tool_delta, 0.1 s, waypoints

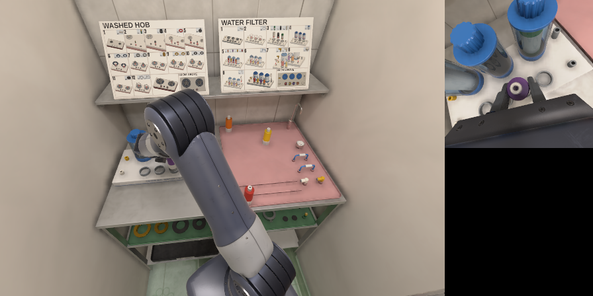R -236 595 559, 7 82 57, 99 0 -12, 39. Base. Camera 738, 0 70 71, 100 0 0

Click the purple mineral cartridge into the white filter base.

R496500506500499500490 B500499500
